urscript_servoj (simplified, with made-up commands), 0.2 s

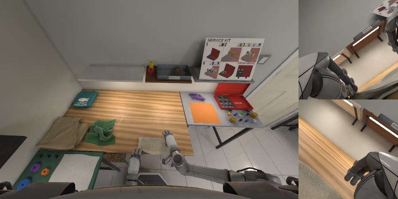R joints 8 39 -77 93 -62 -54 113, 429 -128 37, 46 8 -89, 87 15 46, 55, tips 13 15 135, 25 87 135, 7 87 135, -11 87 131. L joints 0 24 -82 71 -98 -81 135, 339 73 39, 82 -7 -56, -56 4 -83, 0, tips 19 -54 133, 27 -58 137, 5 -41 129, -11 -51 131. Torso joints 920. Base. Head 0 48. Camera 130 0 837, 67 0 -74, 0 -100 0
right: servoj([0.1418, 0.6746, -1.3513, 1.6267, -1.0773, -0.9512, 1.9674])
right: rq_move(119)
right: set_thumb([0.013, 0.015, 0.135])
right: set_index([0.025, 0.087, 0.135])
right: set_middle([0.007, 0.087, 0.135])
right: set_ring([-0.011, 0.087, 0.131])
left: servoj([0.0043, 0.4264, -1.4369, 1.2380, -1.7051, -1.4168, 2.3528])
left: rq_move(255)
left: set_thumb([0.019, -0.054, 0.133])
left: set_index([0.027, -0.058, 0.137])
left: set_middle([0.005, -0.041, 0.129])
left: set_ring([-0.011, -0.051, 0.131])
set_torso([0.920])
set_base([0.000, 0.000, 0.0000])
set_head([-0.0015, 0.8392])

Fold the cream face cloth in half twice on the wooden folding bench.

right: servoj([0.1424, 0.6732, -1.3516, 1.6153, -1.0890, -0.9494, 1.9798])
right: rq_move(109)
right: set_thumb([0.012, 0.011, 0.134])
right: set_ring([-0.011, 0.088, 0.131])
left: set_thumb([0.024, -0.091, 0.111])
left: set_index([0.019, -0.032, 0.124])
left: set_middle([0.005, -0.040, 0.129])
left: set_ring([-0.011, -0.052, 0.132])
set_base([0.000, 0.000, 0.0003])
